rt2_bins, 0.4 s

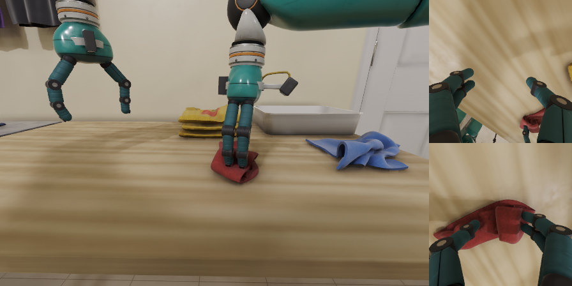R 509 -49 811, -8 3 -100, -95 31 8, 71, tips 0 -45 145, 12 44 146, -12 44 146. L 561 236 883, 0 -1 -100, 72 -69 1, 91, tips 0 54 146, 12 -54 147, -12 -54 147. Base. Head 0 17. Camera 185 0 928, 96 0 -30, 0 -100 0

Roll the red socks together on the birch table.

0 128 128 126 127 126 128 114 128 128 128 128 128 128 128 128 128 128 128 128 128 128 128 70 128 128 128 128 128 128 128 128 128 128 128 128 128 128
